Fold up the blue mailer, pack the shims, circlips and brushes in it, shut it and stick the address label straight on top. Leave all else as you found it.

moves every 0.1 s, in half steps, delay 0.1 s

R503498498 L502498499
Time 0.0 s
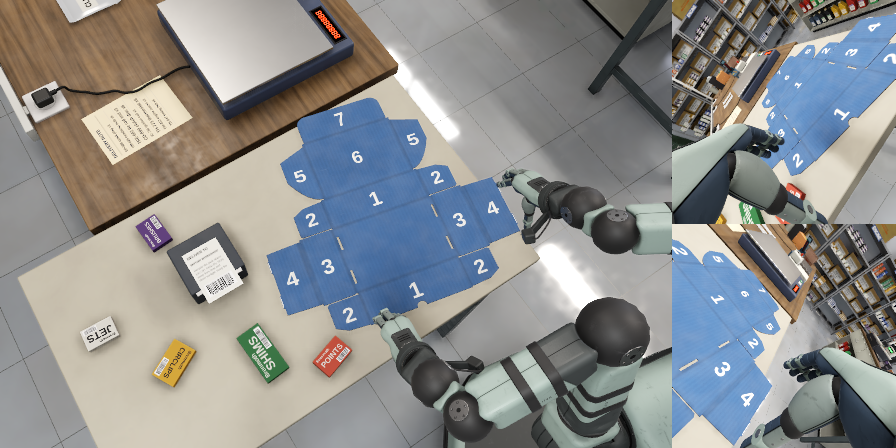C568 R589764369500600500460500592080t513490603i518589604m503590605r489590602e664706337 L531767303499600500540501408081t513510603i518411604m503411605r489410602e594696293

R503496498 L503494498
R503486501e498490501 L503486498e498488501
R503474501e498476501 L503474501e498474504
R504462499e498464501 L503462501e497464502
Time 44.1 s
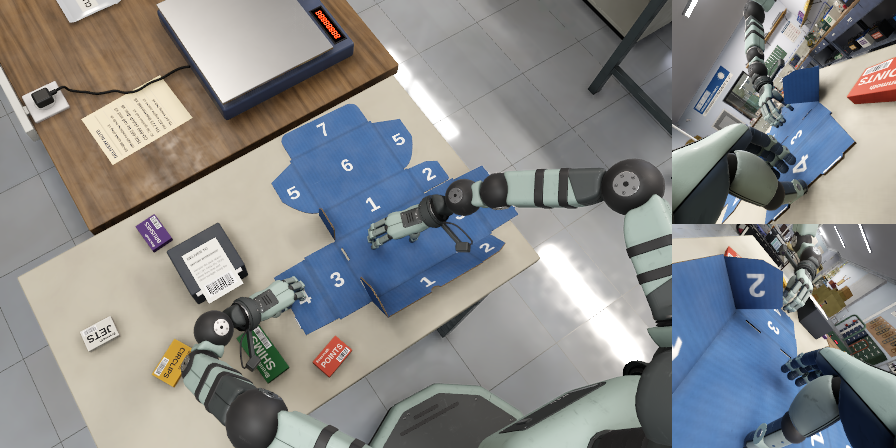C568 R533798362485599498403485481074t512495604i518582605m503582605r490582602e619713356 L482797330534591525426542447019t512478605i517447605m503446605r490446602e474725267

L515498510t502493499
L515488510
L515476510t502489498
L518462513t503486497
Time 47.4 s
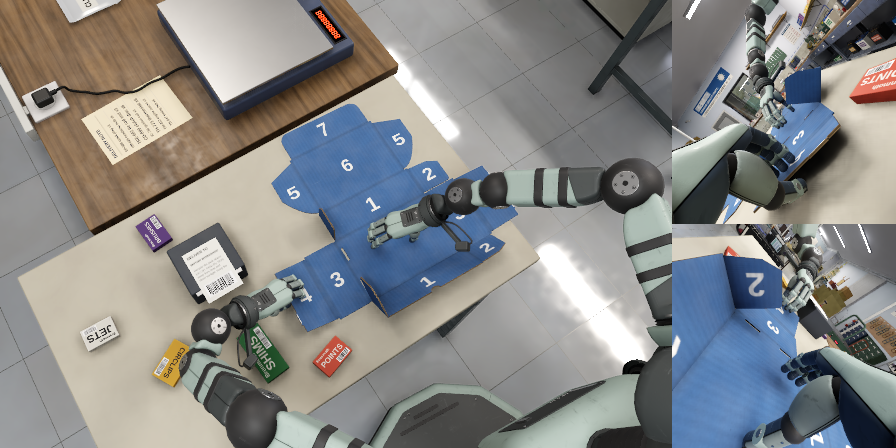C568 R533798362485599498403484481075t513495604i518582605m503582605r490582602e619713356 L482796331534591525426542448020t513477604i518445605m503444605r490444602e474726268

L525472516
L524468515
L524470515
L515480510
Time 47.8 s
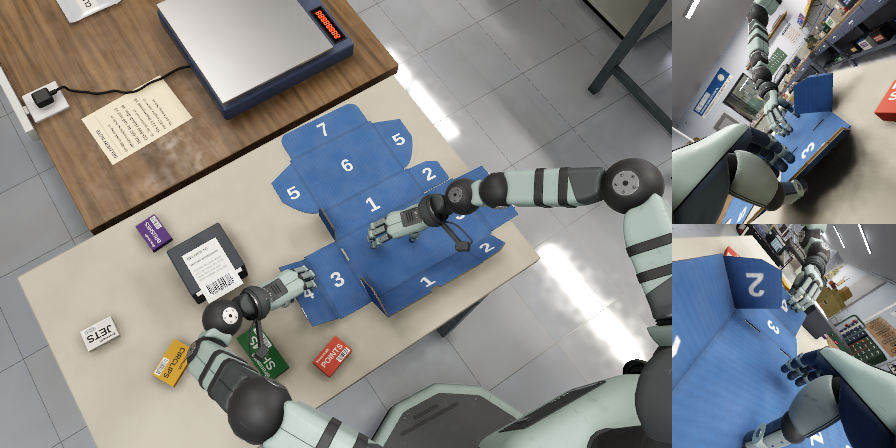C568 R533797362485599498403484481075t513495604i518582605m503582605r490582602e619713356 L488790334534591525426542448021t513478604i518445605m503444605r490444602e475716271

hold
Lt500499500
hold
Lt500498500
hold
L503502505
L505502507
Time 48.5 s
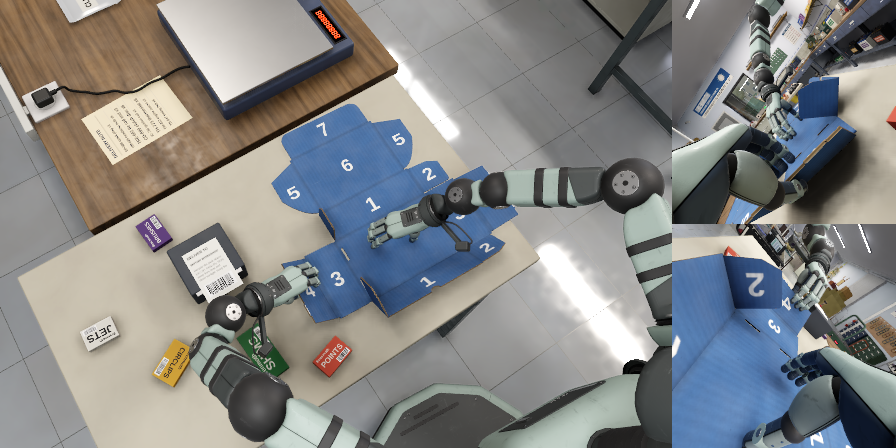C568 R533797362485599498403484481074t513495604i518582605m503582605r490582602e619713356 L488789334534591525426542448020t512477605i518445605m503444605r490444602e476715271

Rt500515502
hold
hold
Lt500499500i500503500m500503500r500504500
L499500502i500504500m500505500r500506500
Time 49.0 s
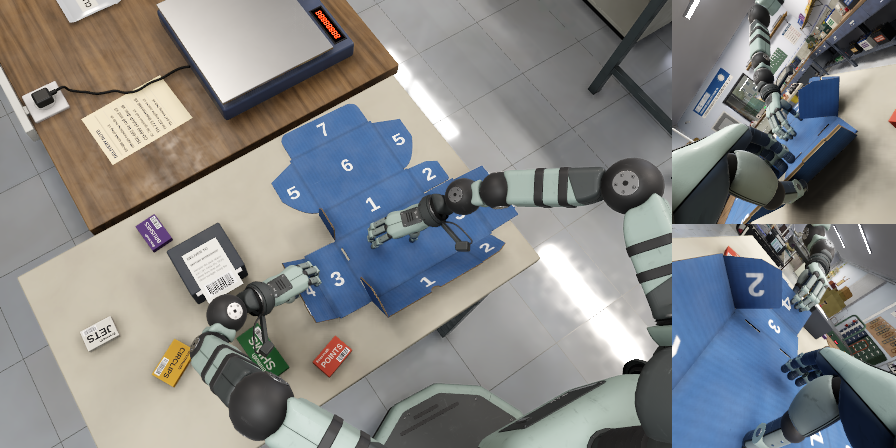C568 R533797362485599498403484481074t513495604i518582605m503582605r490582602e619713356 L489789335534591525426542448020t512478605i518445605m503445605r490445603e476715271

Rt500516502 Li500504500r500506500
Li500505500m501505500r500506500
L500502500i500504500m500505500r500506500
Rt500516501 Li500505500m500505500r500506500
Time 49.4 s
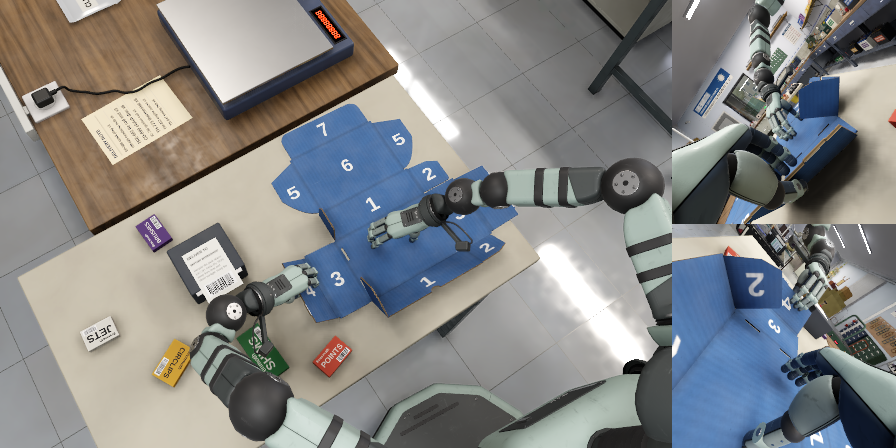C568 R533797362485599498403484481074t513495604i518582605m503582605r490582602e619713356 L488789334534591525426542448014t512478605i518451605m503451605r489453603e476715271

L502502501i500505500m500505500r500505499
L503502503i500505500m500505500
Lt500497500i500503500m500501500r500503500
Lt501487497i500504498m500501499
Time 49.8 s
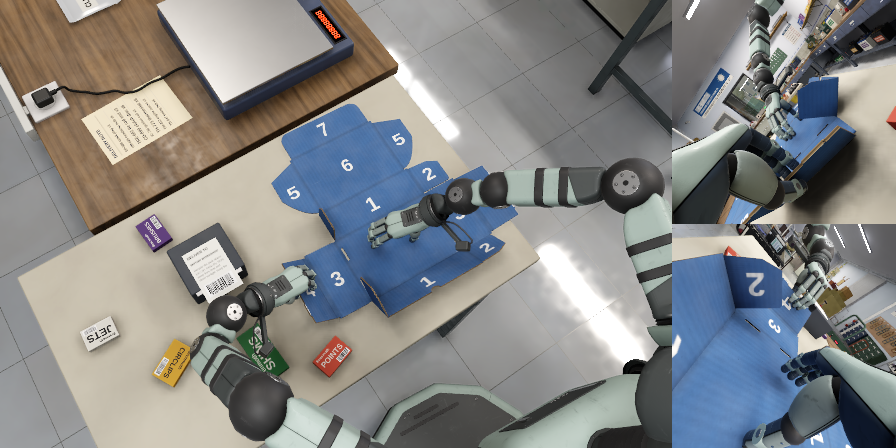C568 R533798362485599498403485481074t513495604i518582605m503582605r490582602e619713356 L489789334534591525426542448008t512477605i518456606m503457605r489458602e476715271

Lt503474490i499511494m501505496
Rt500515502 Lt505465482i499517490m501509495
Lt505467481i499516490m501508495r502508496
Rt500514502 L509494508497500503500t505467481i499517490m500509495
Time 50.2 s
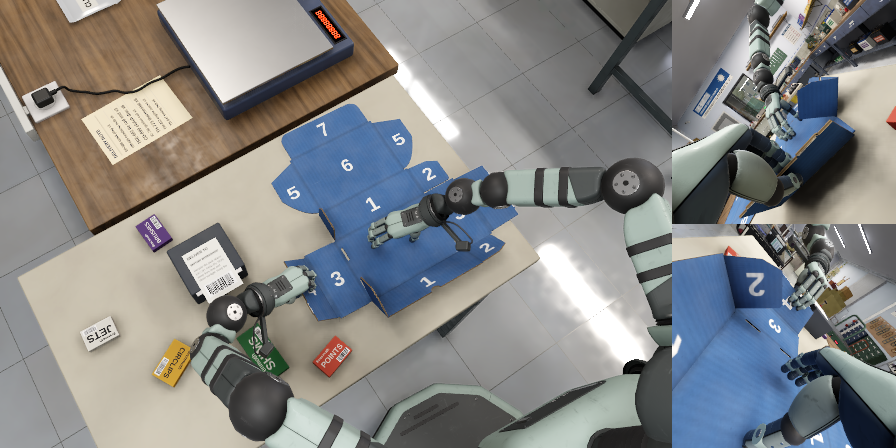C568 R533798362485599498403484481074t513495604i518582605m503582605r490582602e619713356 L489789334534591525426542448000t512469603i517460603m504458604r489458603e476715271

L521480515491500511500m500510495
L530468520487500515500
L537460524486500517500
L542458525487500518500
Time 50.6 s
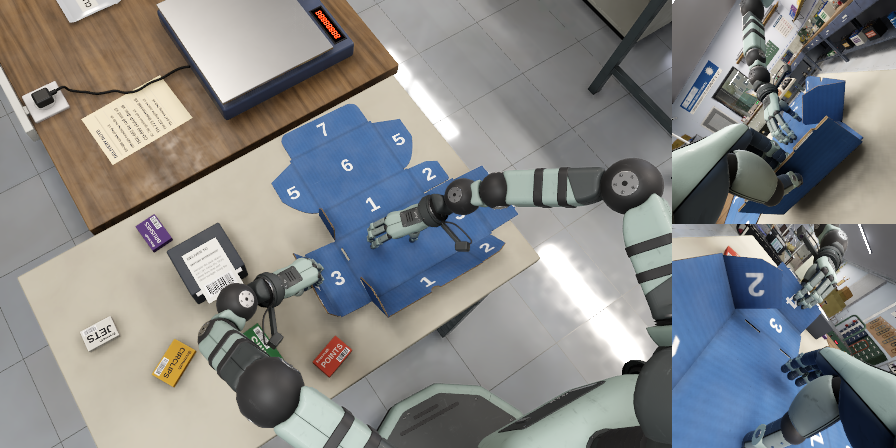C568 R533798362485599498403484481075t513494604i518582605m503582605r490582602e619713356 L494783337525595518422531445000t512469603i517460603m502459604r490458603e482701277

L543458526489500517500
L545462528488500514500
L546466529490498512500
L545470528491498511500
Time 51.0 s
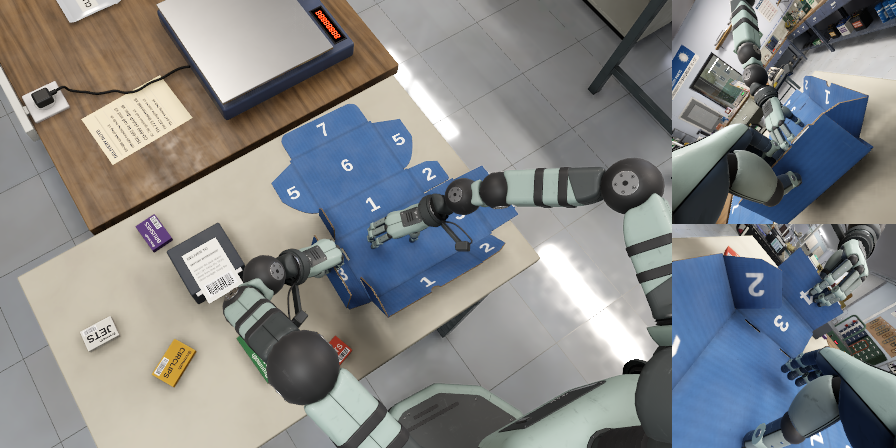C568 R533798362485599498403484481075t513495604i518582605m503582605r490582602e619713356 L502774342514598510419517443000t512469603i517460604m502458605r490457603e493688282

L540474527492500509500
L530482520494500508500r501510495
hold
hold
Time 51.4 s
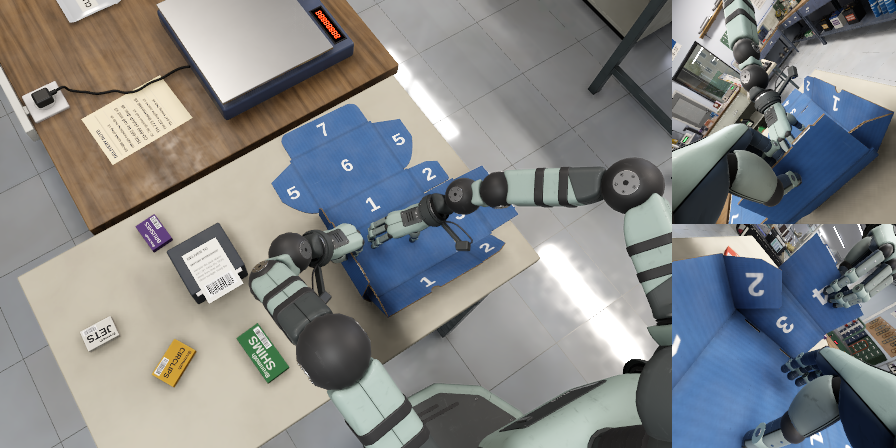C568 R533797362484599498403484481074t514495604i518582605m503582605r490582602e619713356 L508770346508600506418510443000t512468603i517460604m502458605r489457603e500683284

hold
hold
L500494503t505474487i499515492m502509495r502508496
Rt499514501 L499488504t502489496i500506497m501503498r501503499
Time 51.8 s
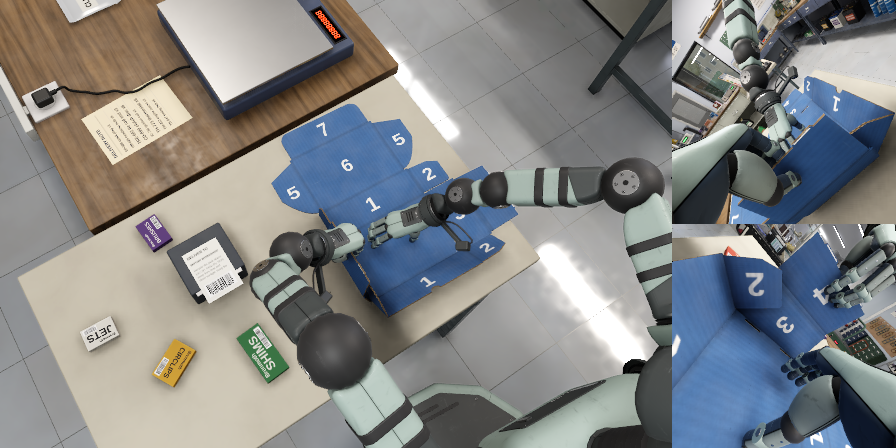C568 R533797362485599498403484481074t514495604i518582605m503582605r490582602e619713356 L508770346508599506418510443000t512469603i517460604m502458605r489457603e500683284

L495476509t500501500i500499500m500499500r499500500
L490466512r499499500
L486478520499498502500i500499500m500499500
L485502530496496502500t500499499i500499500r500499500
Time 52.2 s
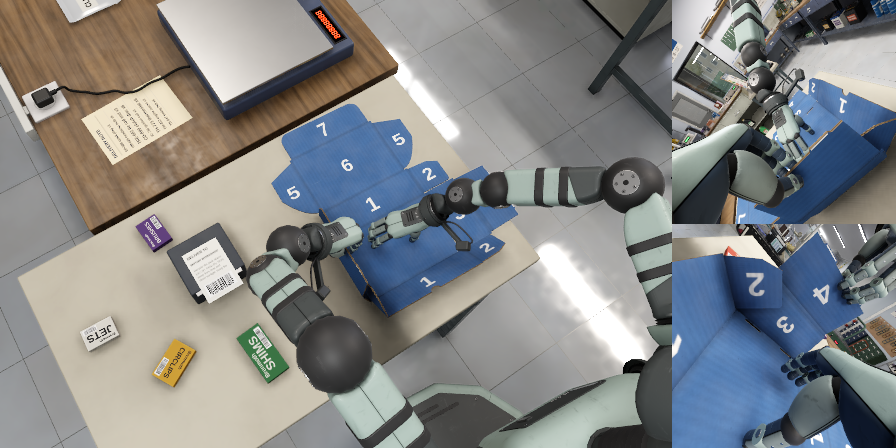C568 R533798362484599498403484481073t513496604i518582605m503582605r490582602e619713356 L506765348508599506419510442002t512472603i517458604m502457605r489456604e500682283

L483528548495494503500t500501500i500497500m500497500r500497500
L478544563493492505500t500505500i500492501m500492500r501492499
L474554570490492505500t500510501i500488501m500487500r501488499
L476552569490492505500t500511501i500489501m501489500r501491499
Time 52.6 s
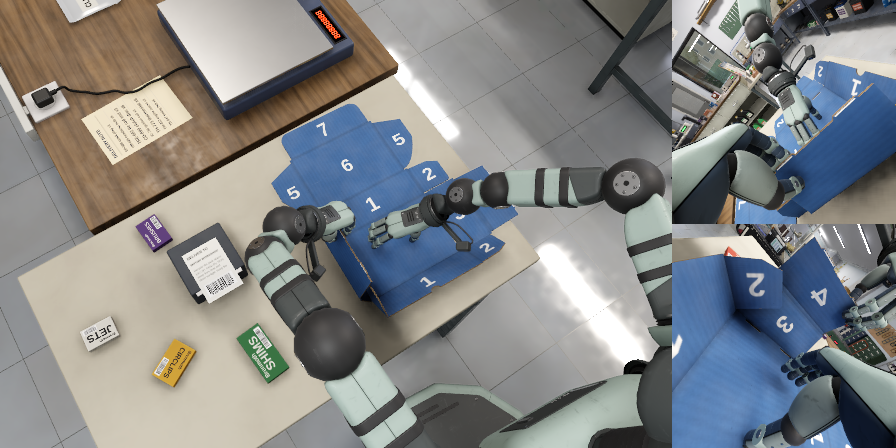C568 R533797362484599498403484481074t513496604i518582605m503582605r490582602e619713356 L502772360505600501422504438015t512477604i518450605m502449605r489448603e498695290

L480548554493494505500t500509500i500493500r500493499
L487542536497496503500t500505500i500496500r500497500
L493542520t500499500
L497544510t500496500
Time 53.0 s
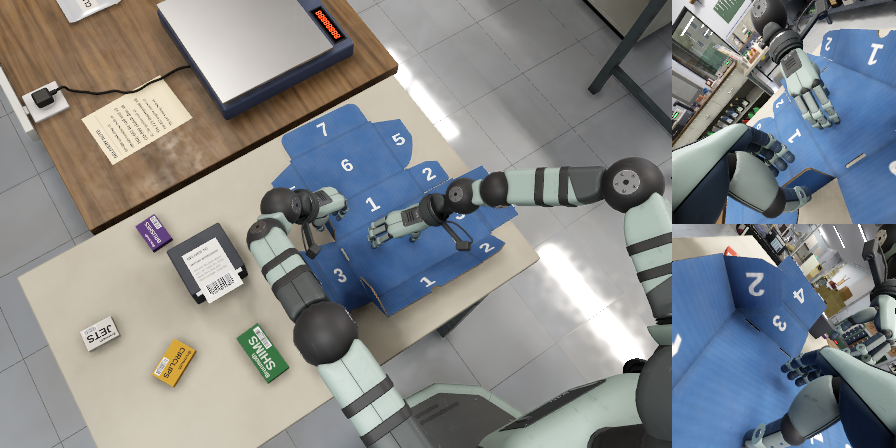C568 R533798362485599498403484481073t514496604i518582605m503582605r490582602e619713356 L499782368503600498424501435030t512485604i518443605m503443605r490442602e497711295

L495544506t500494500
L495540506
L499524504
L499508502499500502500
